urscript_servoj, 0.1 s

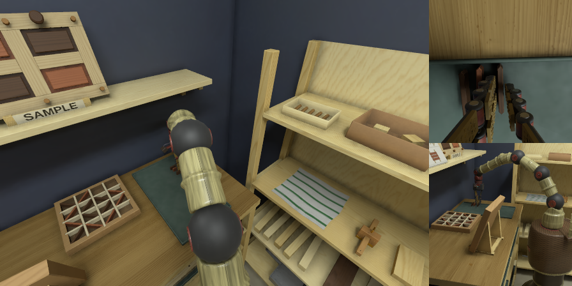R joints 44 34 20 65 0 61 66, 548 -497 39, 0 0 -100, -94 34 0, 13. Torso joints 126. Base. Camera 19 108 774, 38 -71 -59, -88 -48 0
servoj([0.7653, 0.5908, 0.3504, 1.1271, -0.0022, 1.0684, 1.1541])
rq_move(229)
set_torso([0.126])
set_base([0.000, 0.000, 0.0000])

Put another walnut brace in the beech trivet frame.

servoj([0.7652, 0.5925, 0.3493, 1.1256, -0.0009, 1.0735, 1.1537])
rq_move(254)
set_base([0.000, 0.000, -0.0001])
